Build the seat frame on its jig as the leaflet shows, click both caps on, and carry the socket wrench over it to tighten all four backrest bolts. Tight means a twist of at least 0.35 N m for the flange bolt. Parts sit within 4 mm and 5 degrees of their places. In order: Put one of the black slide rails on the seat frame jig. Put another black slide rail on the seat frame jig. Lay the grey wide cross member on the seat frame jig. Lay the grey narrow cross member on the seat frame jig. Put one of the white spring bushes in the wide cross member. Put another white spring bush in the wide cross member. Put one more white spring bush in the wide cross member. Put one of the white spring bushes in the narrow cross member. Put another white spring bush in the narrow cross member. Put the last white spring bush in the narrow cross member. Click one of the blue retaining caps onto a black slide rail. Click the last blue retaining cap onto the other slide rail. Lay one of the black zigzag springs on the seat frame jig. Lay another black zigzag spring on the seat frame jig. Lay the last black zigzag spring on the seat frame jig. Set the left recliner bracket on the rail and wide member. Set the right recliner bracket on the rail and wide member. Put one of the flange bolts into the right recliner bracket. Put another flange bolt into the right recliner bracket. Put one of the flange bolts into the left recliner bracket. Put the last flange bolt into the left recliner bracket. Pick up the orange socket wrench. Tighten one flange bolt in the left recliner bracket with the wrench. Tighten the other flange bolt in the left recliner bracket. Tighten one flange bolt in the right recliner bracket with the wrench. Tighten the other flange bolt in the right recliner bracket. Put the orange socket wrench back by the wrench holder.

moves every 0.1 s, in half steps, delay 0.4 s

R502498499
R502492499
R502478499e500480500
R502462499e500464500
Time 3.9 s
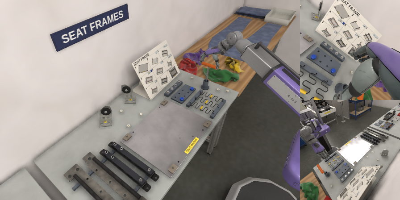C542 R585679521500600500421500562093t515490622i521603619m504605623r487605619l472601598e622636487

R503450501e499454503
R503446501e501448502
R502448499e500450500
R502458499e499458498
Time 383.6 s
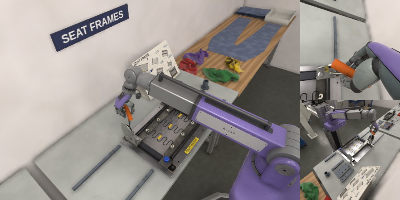C542 R464686425526596507407527476023t515528622i521568623m504566623r488564620l472564608e498635420

Ri500496500m500494500
Ri500496499m500500499
Ri500496499
Rm500501499
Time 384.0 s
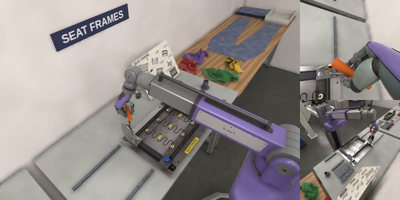C542 R464686425526596507407527476019t515528622i521564623m504560623r488561619l472564608e498635420

Ri501500500
Rt500509498i500502501m500499500
Rt502523492i500495499m500495498r500498499
Rt504534485i499487496m501490496r500496499l501499500
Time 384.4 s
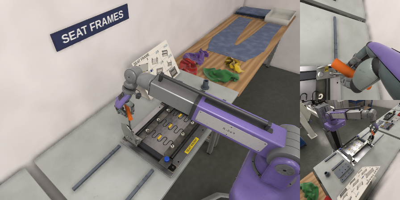C542 R464686425526596507407527476017t515527622i521559622m504560623r488563619l472565608e498635420

Rt504533483i499482494m501487494
Rt504533483i499479492m501484493r500496499
hold
Rt504533483
Ri497482493m500486494
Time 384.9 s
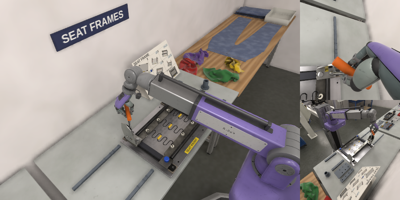C542 R464686425526596507407527476012t516534621i521560622m504560623r488561619l473564608e498635420

hold
hold
hold
hold
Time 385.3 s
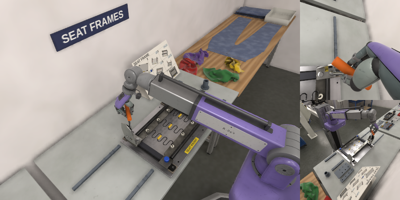C542 R464686425526596507407526476010t516533622i523558622m505559623r488560619l473564608e498635420

hold
R502496499500516500500
R500496500500532500500t502533483i503480493r500499500
R499496498500540500500
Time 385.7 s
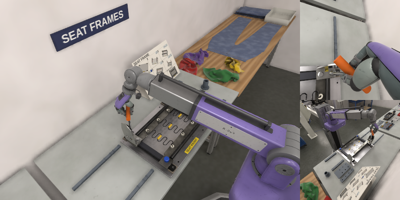C542 R464686425526596507407526476010t516534622i517559622m504558623r488558618l473564608e498635420

R500496500500540500500
R500496500500540500500i496483494r500497499
R498496501500540500500
R498496501500540500500
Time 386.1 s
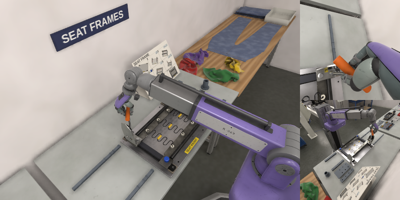C542 R463686425526596503404527489010t516533622i522559622m504558623r488559618l473564608e498635419

R501496502500538500500
R501496502500538500500
R501496502500540500500i497482493r501496499
R501496502500540500500
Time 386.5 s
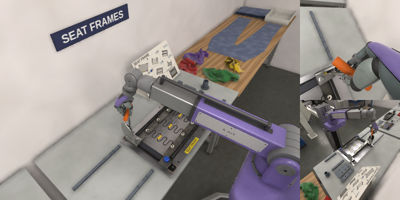C542 R462686425526596495405527517011t515533622i523559622m504559623r487559619l473564608e499635415

R501498502500540500500
R499498503500538500500
R499496503500538500500
R501496502500540500500
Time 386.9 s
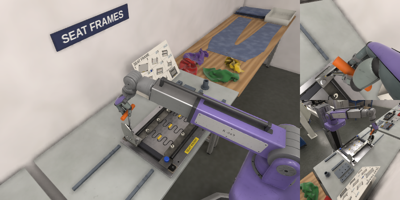C542 R462686425524596488413527542010t515533622i521559622m504558623r488559619l473564608e498635412

R502498504500540500500
R502498504500540500500
R502498504500538500500
R502498504500538500500
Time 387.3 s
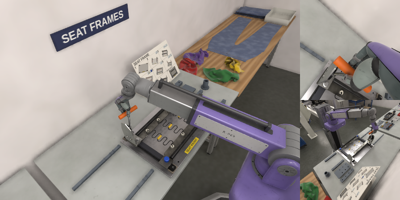C542 R461686425520596482428527564010t515533622i520559622m504558623r488558619l473564608e497635409

R502498504500538500500
R502498504499540498500
R502498504499540498500
R502498504500540500500
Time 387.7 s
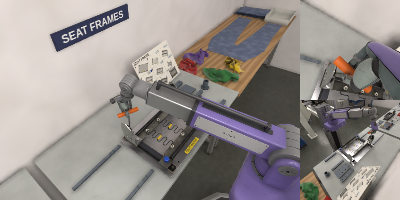C542 R461687426514596477449526582010t515533622i520559622m504558623r488558619l473564608e494635407

R504498503500540500500i500483494r500494498
R504498503500540500500
R505498504500540500500
R505498504500542500500t509534482i500486495r501492497l499498500
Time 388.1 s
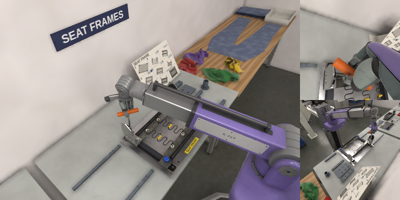C542 R460687426508596475470527592010t513533622i520558622m504559623r488559619l473564608e491635405

R504498503498540501500
R504498503497532499500t512536482i500489496l498497500
R505498502499522498500
R504498500500518500500t514537482i500491497l497495500
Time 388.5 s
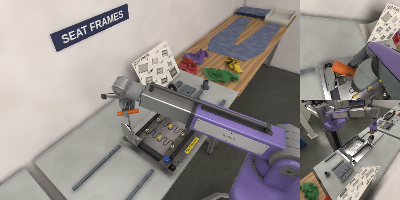C542 R460687427501597474496526596010t510532622i520555621m504559623r487561620l473566608e488635404

R504498500498516501500
R504498500500496500500
Rt516538481l496493500
hold
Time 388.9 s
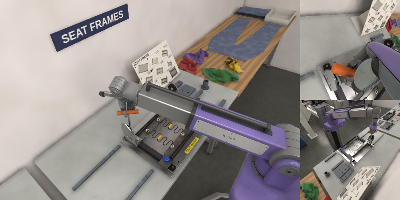C542 R460687428496597474517526595010t508531622i520554621m504559623r488561620l474568608e485635405

hold
R503496501t511536481i500489496l500496499
hold
R503494501500514500500
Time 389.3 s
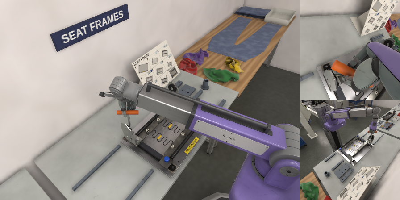C542 R460687428496597475515525595010t513531622i520555621m504558622r488559619l471564608e485635404

R505494502500528500500i499488495l501499500
R505494502497528499500
hold
hold
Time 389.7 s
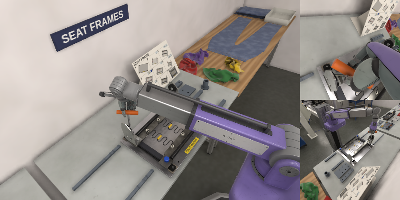C542 R460687428496597475515525595010t514532622i521556621m504558622r488559619l471562608e485635404

R504494498500490500500t509533484i500490497m500488495l501496500
R503494496500476500500t504516495i500496499m500495498r500497499l500498500
R504492495497468499500t500499500i500499500m501500500r500501500l500501500
R503492496497466499500i499499499m501501500
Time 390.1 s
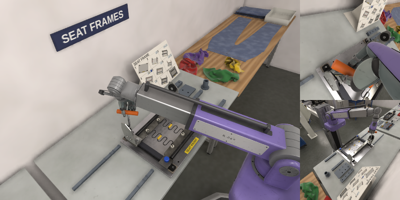C542 R460687428492597475528526592010t514532622i520555621m504558623r488559619l472564608e483635405

R504494498498466501500t499499500i500499500m500501500r500502500l499504500
R502496499498470501500t499500499i500500499m500501499l499504500
R502496499500480500500t500499499i500501499m500502499r500502500l499505500
Rt500495499i500505499m500507500r500506500l501505500
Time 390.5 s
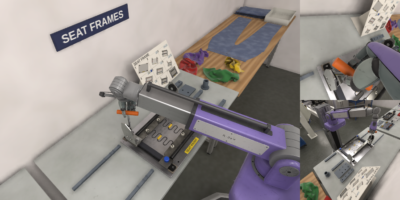C542 R460686427497597474512526596013t515530623i521558622m504559623r488559619l472563608e485635404

Rt500493499i500515500m500511501r500510500l501508499
Rt501492500i500518500m500510501r500510500
Rt501497500i500512501m500507500
Ri500503501
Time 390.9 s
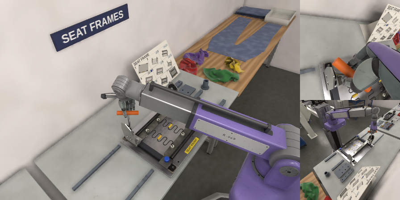C542 R460686427502596474494526596017t514528622i521560622m504561622r488562619l471568608e487635404

Ri500498501
R504500503t500501500i500497500r500501500
Ri500497500
hold
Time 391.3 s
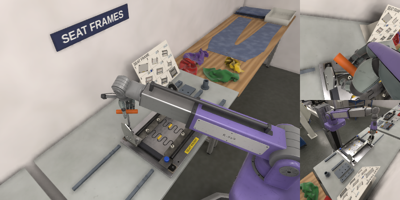C542 R460686427502597474494526596038t515521622i521576623m504572623r488572619l472575608e488635404

hold
Rt500501500i500497500m500499500r500499500l500499500
Rt500504500i500494500m500496500r500496500l500496500
Ri500493500l500495500
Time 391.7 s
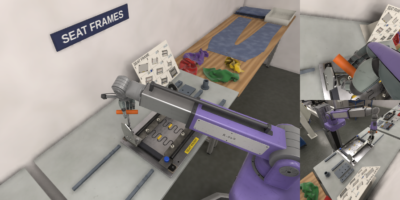C542 R460686427502596474495526596036t515522622i521573623m504573623r488573619l472575608e488635405

Rt500504500i500493499m500496500r500496500l500494500
Rt500504500i500493499m500496500r500496500l500494500
Ri500494499m500496500r500496500l500494500
Rt500504500i500497500m500496500r500496500l500494500
Rt500504500i500498500m500496500r500496500l500495500
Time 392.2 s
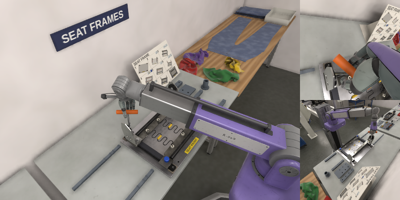C542 R460686427502597474495526596028t515525622i521567623m504570623r488570619l472571608e488635405

Rt500504500i500501500m500496500r500496500l500496500
Rt500499500i500502500m500496500r500496500l500495500
Rm500496500r500496500l500495500
Rm500496500r500496500l500495500
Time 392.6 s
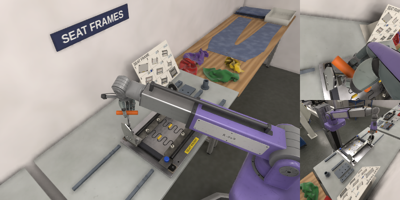C542 R460686427502597474495526596019t515529622i521561622m504565623r488566619l472564608e488635405

Rm500495500r500496500l500495499
Rm500495500r500496500
Rt500506499i500497500m500500499l500502500
Rt501513497i500494499m500500499
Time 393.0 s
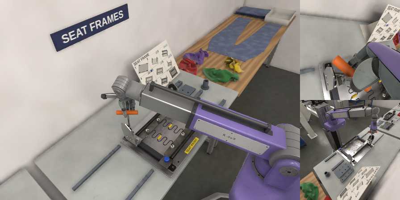C542 R460686427502597474495526596017t515529622i521563623m504561623r488561619l472559608e488635405

Rt502519494i500491498m500498498
Rm500495498r500497499
Rt501517494i500491497m500493497l500499500
Rt501516495r500496499l500498500
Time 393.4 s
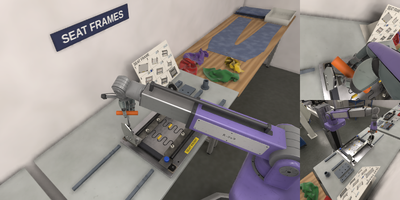C542 R460686427502597474495526596017t515528622i521563623m504557623r488556619l472554607e488635405

Rm500493498
hold
hold
hold
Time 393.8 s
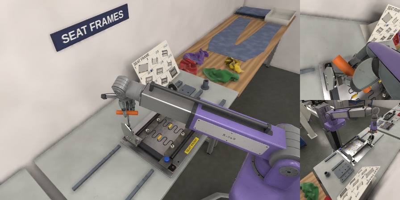C542 R460686427502597474495526596012t516532622i521560622m504559623r487557619l472558607e488635405

hold
Rt499517494i500492498r501497499
R504494500
hold
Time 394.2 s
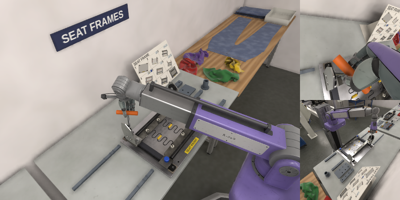C542 R460686427502597474495526596011t516532622i521559622m504558623r487555619l472556607e488635405

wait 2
R507472505
R514448508500496500500
R522442511500480500500
R527450508502464499500
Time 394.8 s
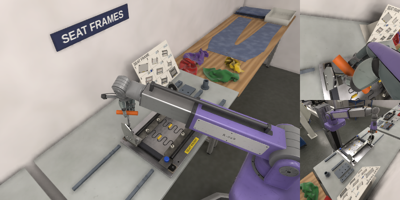C542 R460686427502597474495526596012t516532622i521560622m504558623r488556620l472556607e488635404

R526468502502456499500t499516494i499492498r500495498
R519484492502454499500
R512496489502452499500
R511498487504452498500
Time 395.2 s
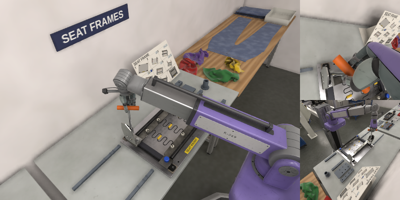C542 R463678429504597474486526596012t516532622i522559622m504558623r488556620l472556607e490629406

R510498490501452497500
R509496491499452498500
R506494494497452499500
R505494497497452499500
